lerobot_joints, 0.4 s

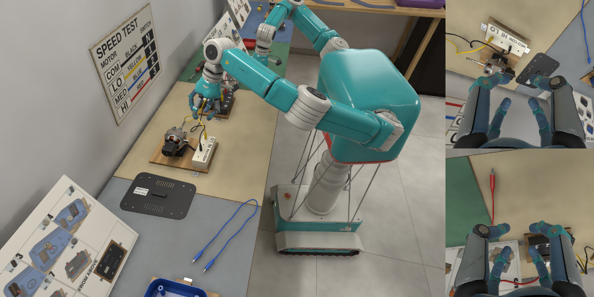R joints 108 79 -86 125 104 -78 42, 410 -245 124, 15 4 -99, 89 43 15, 46, tips 0 -30 123, 29 0 123, 0 29 123, -30 0 123. L joints 118 44 -85 58 99 -93 10, 622 201 262, 29 9 -95, -84 49 -21, 47, tips 0 30 123, 30 0 123, 0 -31 123, -30 0 123. Torso joints 306. Base. Camera 529 920 823, 2 -70 -71, -100 -3 -1
{"right_j1.pos": 108.0, "right_j2.pos": 78.6, "right_j3.pos": -85.8, "right_j4.pos": 125.0, "right_j5.pos": 103.7, "right_j6.pos": -77.7, "right_j7.pos": 42.4, "right_grip.pos": 37, "right_thumb_x.pos": 0.0, "right_thumb_y.pos": -30.0, "right_thumb_z.pos": 123.0, "right_index_x.pos": 29.5, "right_index_y.pos": 0.0, "right_index_z.pos": 122.7, "right_middle_x.pos": 0.0, "right_middle_y.pos": 29.5, "right_middle_z.pos": 123.0, "right_ring_x.pos": -30.0, "right_ring_y.pos": 0.0, "right_ring_z.pos": 123.2, "left_j1.pos": 118.0, "left_j2.pos": 44.0, "left_j3.pos": -84.9, "left_j4.pos": 58.4, "left_j5.pos": 99.0, "left_j6.pos": -93.2, "left_j7.pos": 9.6, "left_grip.pos": 37, "left_thumb_x.pos": 0.0, "left_thumb_y.pos": 30.1, "left_thumb_z.pos": 123.3, "left_index_x.pos": 30.1, "left_index_y.pos": 0.0, "left_index_z.pos": 123.4, "left_middle_x.pos": 0.0, "left_middle_y.pos": -30.5, "left_middle_z.pos": 123.2, "left_ring_x.pos": -30.1, "left_ring_y.pos": 0.0, "left_ring_z.pos": 123.4, "t1.pos": 305.9, "forward.pos": 0.0, "left.pos": 0.0, "turn_left.pos": 0.0}

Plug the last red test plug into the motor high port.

{"right_j1.pos": 99.4, "right_j2.pos": 82.8, "right_j3.pos": -87.8, "right_j4.pos": 116.2, "right_j5.pos": 127.7, "right_j6.pos": -83.1, "right_j7.pos": 29.4, "right_grip.pos": 36, "right_thumb_x.pos": 0.0, "right_thumb_y.pos": -30.1, "right_thumb_z.pos": 123.0, "right_index_x.pos": 29.8, "right_index_y.pos": 0.0, "right_index_z.pos": 122.8, "right_middle_x.pos": 0.0, "right_middle_y.pos": 29.8, "right_middle_z.pos": 123.1, "right_ring_x.pos": -30.3, "right_ring_y.pos": 0.0, "right_ring_z.pos": 123.3, "left_j1.pos": 118.2, "left_j2.pos": 43.9, "left_j3.pos": -84.9, "left_j4.pos": 58.3, "left_j5.pos": 99.0, "left_j6.pos": -93.3, "left_j7.pos": 9.5, "left_grip.pos": 37, "left_thumb_x.pos": 0.0, "left_thumb_y.pos": 30.1, "left_thumb_z.pos": 123.4, "left_index_x.pos": 30.1, "left_index_y.pos": 0.0, "left_index_z.pos": 123.5, "left_middle_x.pos": 0.0, "left_middle_y.pos": -30.5, "left_middle_z.pos": 124.0, "left_ring_x.pos": -30.4, "left_ring_y.pos": 0.0, "left_ring_z.pos": 123.3, "t1.pos": 305.3, "forward.pos": 0.0, "left.pos": 0.0, "turn_left.pos": 0.0}
